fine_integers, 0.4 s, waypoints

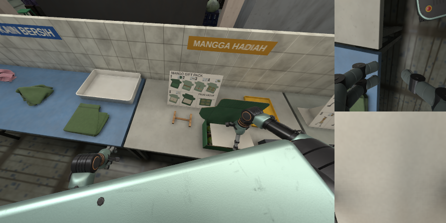R 279 -483 134, -13 5 -99, 93 -35 -14, 126, tips 0 -92 134, 12 90 136, -12 91 135. L 305 271 168, 29 0 -96, -91 30 -28, 32, tips 0 25 146, 12 -24 146, -12 -23 146. Base. Head -12 58. Camera 118 -15 854, 52 -11 -85, -21 -98 0
27883,-48262,13377,-24837,-17228,1172,12610,0,-9175,13425,1152,9045,13572,-1152,9060,13518,30547,27134,16833,-17142,23298,-2531,3184,0,2517,14552,1152,-2415,14628,-1151,-2338,14613,0,0,0,-2103,10133

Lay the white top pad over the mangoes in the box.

27789,-48110,13357,-24872,-17212,1183,12610,0,-8719,13703,1152,8685,13784,-1152,8707,13677,30541,27091,16849,-17141,23297,-2523,3220,0,2536,14598,1152,-2448,14654,-1151,-2378,14604,-3,15,1,-2107,10134
